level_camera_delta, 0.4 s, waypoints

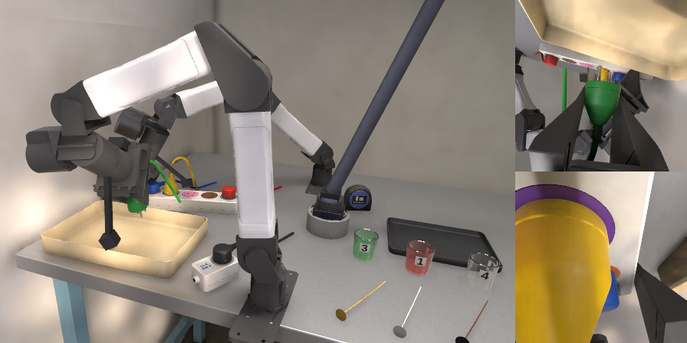R -294 406 889, -49 87 2, -7 -1 -100, 64. L -226 308 658, 14 57 81, -99 7 12, 34. Camera 424, 1 34 94, 100 -4 0

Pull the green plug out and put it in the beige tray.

R499500500500500500511 L500543500500500500490
